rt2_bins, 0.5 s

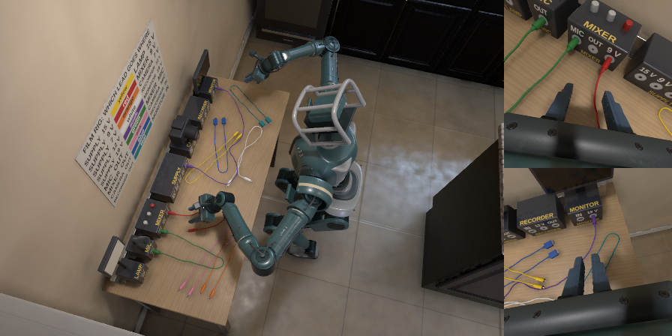R 442 -331 981, 61 0 -79, -1 -100 0, 12. L 504 355 868, 67 23 -70, 34 -94 1, 46. Base. Camera 138 848 2429, 10 -44 -89, -97 -25 2

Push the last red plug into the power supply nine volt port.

0 128 128 128 128 128 128 226 94 128 124 129 127 192 105 128 128 128
